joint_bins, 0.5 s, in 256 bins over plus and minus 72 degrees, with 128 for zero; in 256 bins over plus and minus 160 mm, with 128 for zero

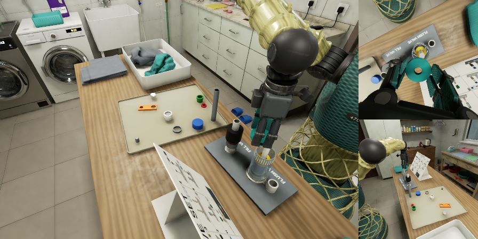R joints 137 34 57 102 -54 -81 106, 701 -125 215, 0 0 -100, 80 60 0, 55. Torso joints 457. Camera 1102 39 612, -43 -60 -67, -79 61 -3

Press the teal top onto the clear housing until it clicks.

128 126 129 132 128 131 133 104 127
